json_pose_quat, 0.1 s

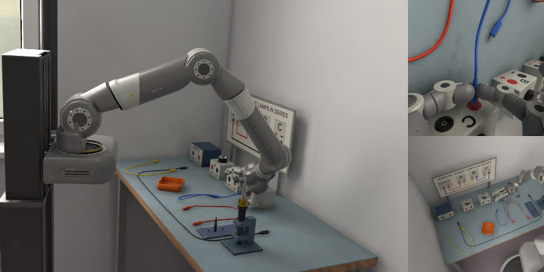R 627 203 839, -20 66 -72, -21 69 69, 1, tips 0 -14 158, 30 95 176, 0 10 161, -30 95 177. Camera 204 -1486 1487, 15 96 -24, 99 -14 7
{"arm": {"position": [0.627, 0.203, 0.839], "rotation": [0.056, 0.137, -0.918, -0.368], "gripper": 0.001, "thumb": [0.000, -0.014, 0.158], "index": [0.030, 0.095, 0.176], "middle": [0.000, 0.010, 0.161], "ring": [-0.030, 0.095, 0.177]}}

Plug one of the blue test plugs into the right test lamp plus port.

{"arm": {"position": [0.630, 0.203, 0.840], "rotation": [0.055, 0.137, -0.918, -0.368], "gripper": 0.000, "thumb": [0.000, 0.003, 0.146], "middle": [0.000, -0.019, 0.139]}}
